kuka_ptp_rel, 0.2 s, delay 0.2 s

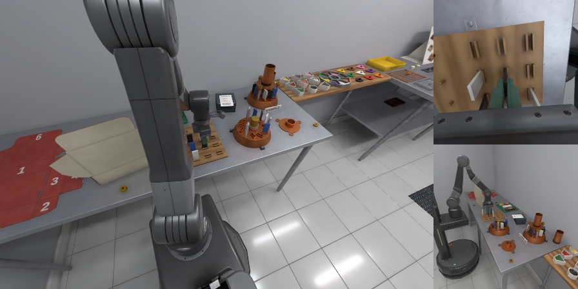R joints 22 28 107 0 45 77, 386 -200 67, 0 0 -100, -99 15 0, 5. Torso joints 418. Base. Head -26 49. Camera -99 -35 636, 58 -28 -76, -43 -90 0

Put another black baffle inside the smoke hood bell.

PTP_REL {A1 3.09, A2 -3.55, A3 -1.26, A4 0.00, A5 4.83, A6 0.23}
GRIP(6.1)
